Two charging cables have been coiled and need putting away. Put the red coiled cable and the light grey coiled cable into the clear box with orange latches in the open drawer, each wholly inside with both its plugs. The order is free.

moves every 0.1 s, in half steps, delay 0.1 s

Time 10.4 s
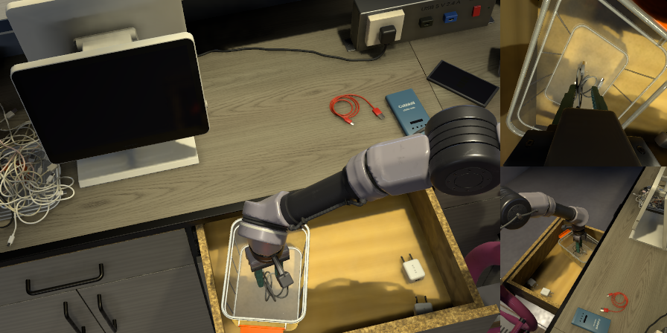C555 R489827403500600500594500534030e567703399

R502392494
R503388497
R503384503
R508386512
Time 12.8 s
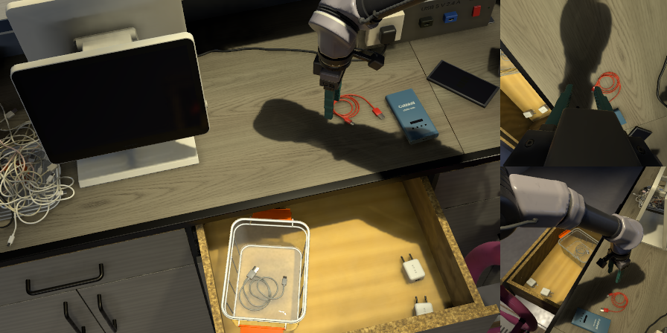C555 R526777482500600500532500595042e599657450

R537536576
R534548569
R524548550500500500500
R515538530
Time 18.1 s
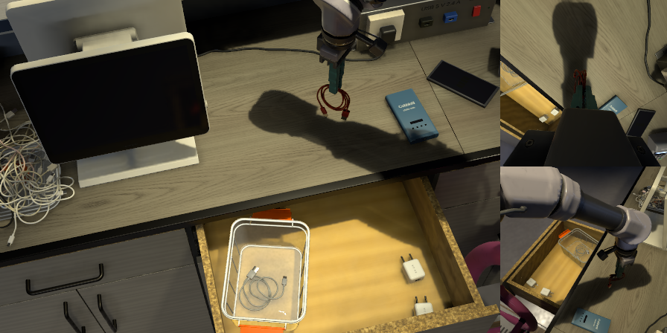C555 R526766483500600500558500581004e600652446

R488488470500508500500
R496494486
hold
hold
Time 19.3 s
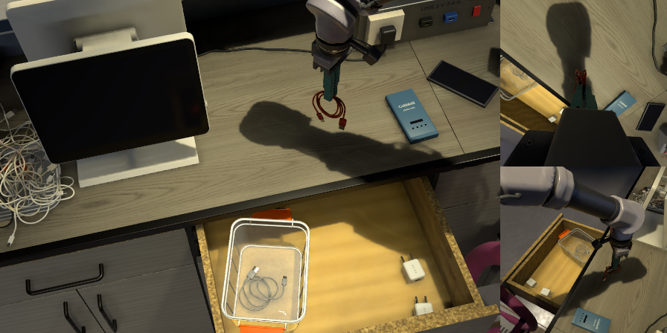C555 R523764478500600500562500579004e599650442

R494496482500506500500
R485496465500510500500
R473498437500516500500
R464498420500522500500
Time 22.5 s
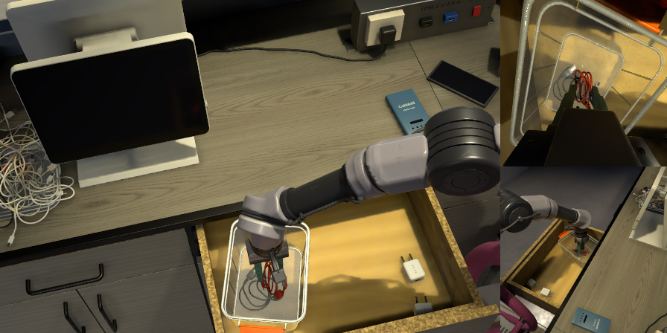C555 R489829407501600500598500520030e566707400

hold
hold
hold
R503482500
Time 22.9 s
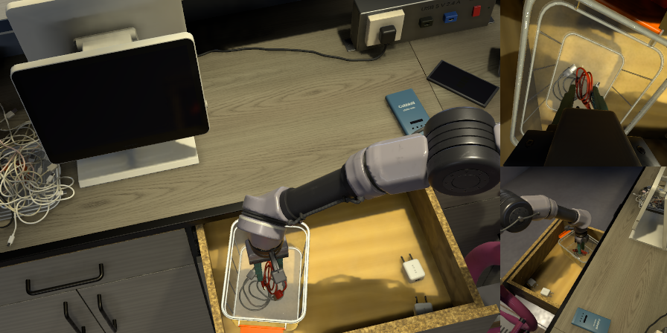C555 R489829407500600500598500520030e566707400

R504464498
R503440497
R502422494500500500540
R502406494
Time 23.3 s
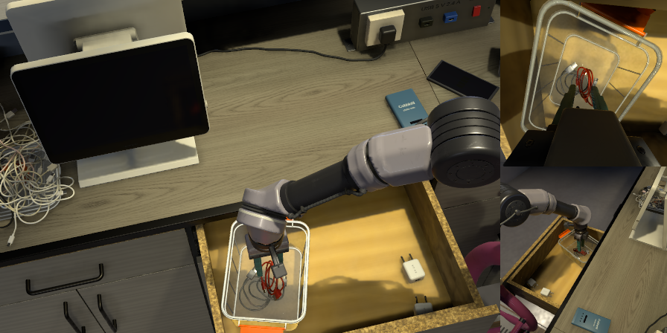C555 R489820406500600500598500520030e567701400

R505400494
R505398494
R505400491
R503404490
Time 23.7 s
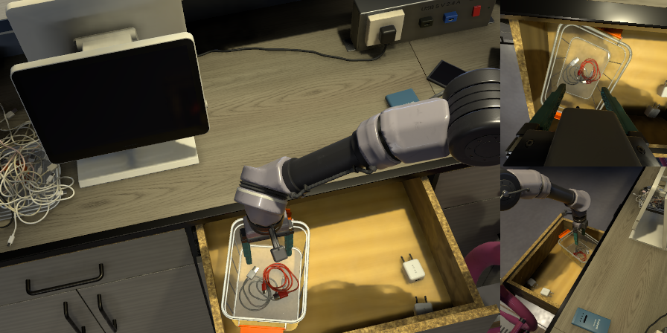C555 R489800405500600500598500520070e570684399

R503412490
R503432493
R505454494
R504476495
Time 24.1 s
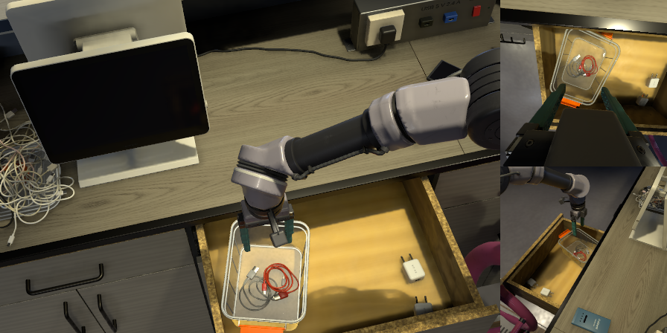C555 R489784404500600500598500520070e573673397

hold
hold
hold
hold
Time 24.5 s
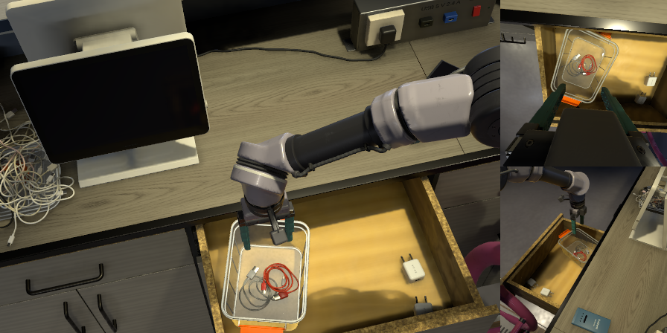C555 R489783403500600500598500520070e574671397

hold
hold
hold
hold
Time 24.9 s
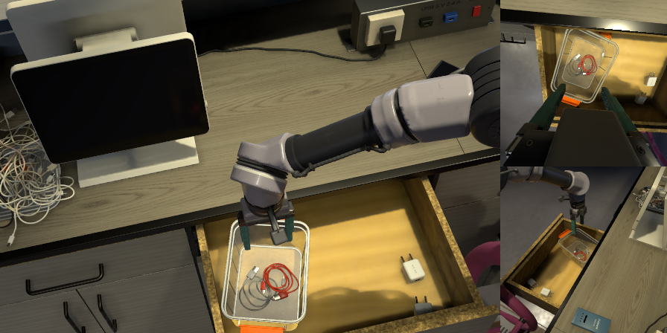C555 R489783403500600500598500520070e574671397

hold
hold
hold
hold
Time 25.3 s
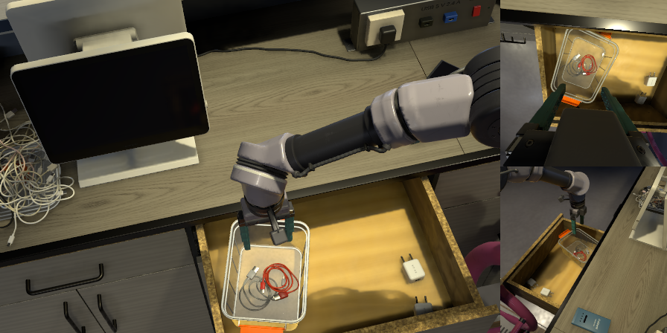C555 R489783403500600500598500520070e574671397

hold
hold
hold
hold
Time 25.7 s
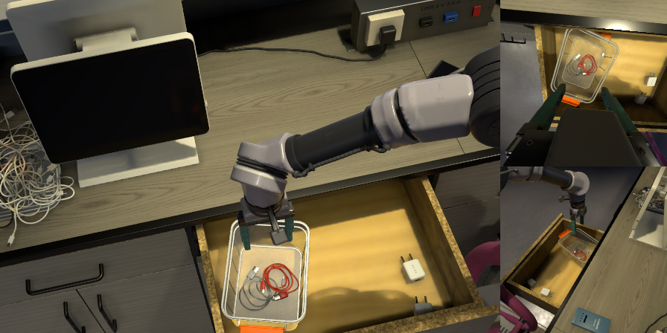C555 R489783403500600500598500520070e574671397

hold
hold
hold
hold
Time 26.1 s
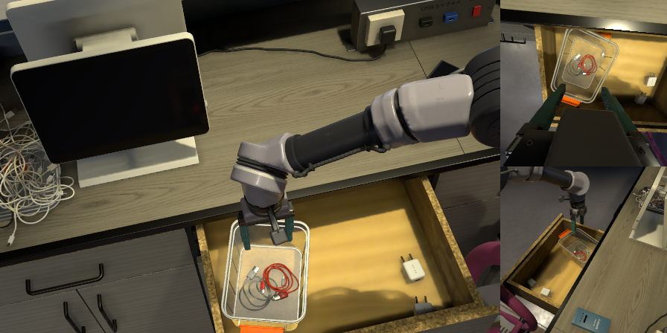C555 R489783403500600500598500520070e574671397

done
